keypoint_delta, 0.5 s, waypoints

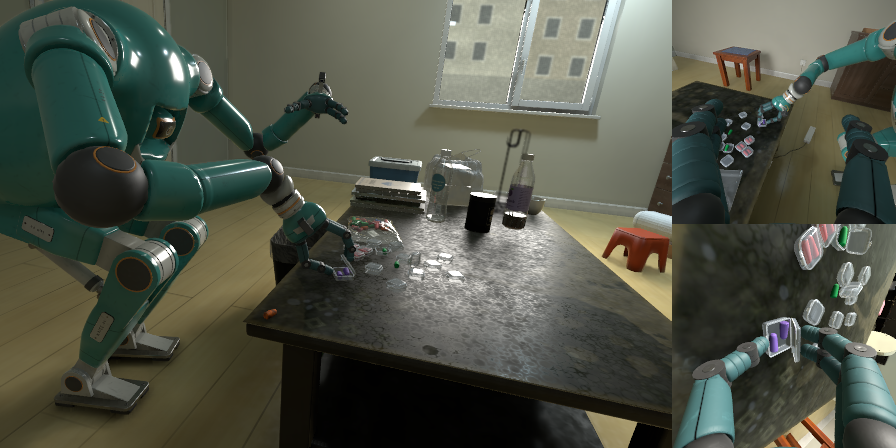R 25 302 726, 64 75 15, 73 -66 17, 35, tips 0 -26 145, 12 26 147, -12 26 146. L -50 11 1029, 1 24 -97, -100 -4 -2, 126, tips 0 75 145, 12 -74 147, -12 -74 147. Camera 337, 2 29 96, 100 -7 0

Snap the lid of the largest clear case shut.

R499498500499498500489512497t500506500i500496500m500496500
